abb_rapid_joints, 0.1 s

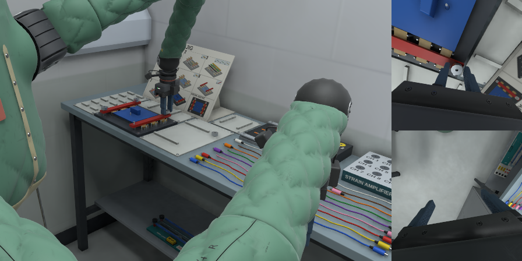R joints 82 30 -79 107 -95 98 -104, 722 -6 1072, 0 0 -100, 0 100 0, 110. L joints 125 45 117 98 -119 -39 -145, 237 948 874, 0 0 -100, 38 92 0, 33. Torso joints 722. Base. Camera 636 -672 1500, -15 91 -39, 98 19 5
T_ROB_R: MoveAbsJ [82.4,30.0,-79.2,106.7,-94.6,98.3,-104.3], vmax, fine, tool0;
T_ROB_R: g_MoveTo 110.0;
T_ROB_L: MoveAbsJ [125.3,45.0,116.8,97.6,-118.9,-38.6,-144.7], vmax, fine, tool0;
T_ROB_L: g_MoveTo 33.2;
Set_torso [722.3];
Set_base [0.0,0.0,0.0];

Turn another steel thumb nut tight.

T_ROB_L: MoveAbsJ [123.2,44.3,116.5,97.7,-115.6,-40.5,-134.7], vmax, fine, tool0;
